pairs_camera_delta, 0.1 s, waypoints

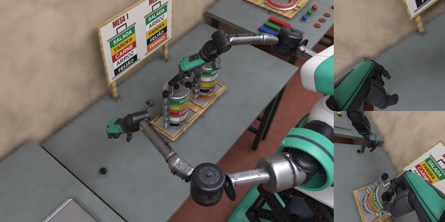R 84 -110 1292, -1 66 75, -100 -5 3, 10, tips 15 29 124, 15 64 125, 7 45 63, -11 42 56, -22 42 51. L -176 99 1298, 0 64 77, 85 41 -34, 26, tips 15 -18 125, 15 -75 125, 6 -44 74, -10 -40 66, -22 -40 58. Base. Camera 1201, 0 -65 -76

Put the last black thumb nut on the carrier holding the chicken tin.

R: position x=+0 y=-59 z=+23 rotation rx=+0.5 ry=+5.6 rz=+5.8 grip=-10 thumb thumb_x=+1 thumb_y=+16 thumb_z=-4 index index_x=+2 index_y=-16 index_z=-5 middle middle_x=+0 middle_y=+0 middle_z=+0 ring ring_x=+0 ring_y=+0 ring_z=+0 little little_x=+0 little_y=+0 little_z=+0 | L: position x=-40 y=+56 z=+5 rotation rx=+0.0 ry=-6.8 rz=-8.0 grip=+1 thumb thumb_x=+0 thumb_y=+0 thumb_z=+0 index index_x=+0 index_y=+0 index_z=+0 middle middle_x=+0 middle_y=+0 middle_z=+0 ring ring_x=+0 ring_y=+1 ring_z=-1 little little_x=+0 little_y=+0 little_z=+0 | base forward=+0 left=+0 turn_left=+0.0
